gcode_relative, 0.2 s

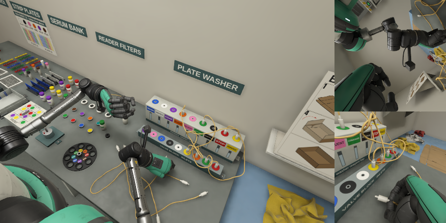R 450 -128 20, 40 9 -91, 20 -98 -2, 0, tips 17 38 106, 19 52 107, 6 45 63, -10 43 56, -22 42 51. L 463 16 279, 54 -84 10, 84 54 0, 6, tips 17 -32 106, 18 -62 108, 6 -44 74, -10 -40 66, -21 -39 59. Base. Camera 77 -306 754, 63 32 -70, 51 -86 7

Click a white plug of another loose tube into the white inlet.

T1 G91 G1 X-13.9 Y1.1 Z10.4 A-1.3 B4.6 C14.1 S0.0
